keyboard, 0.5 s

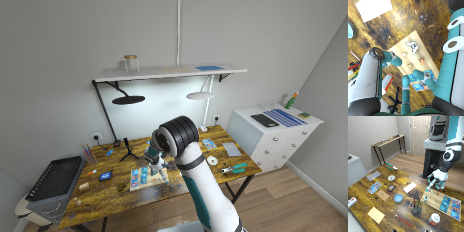R -108 813 502, 10 97 23, -96 16 -24, 35, tips 0 -27 134, 113 -37 129, 14 20 133, -15 20 133, -110 -36 131. Base. Camera 943, 0 56 83, 100 0 0

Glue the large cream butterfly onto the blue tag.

> d8 f9 s9 k6 q27 l4 x10 thumb 0 8 -6 index -1 0 1 middle -3 -4 -3 ring 4 -4 -3 little 1 1 1
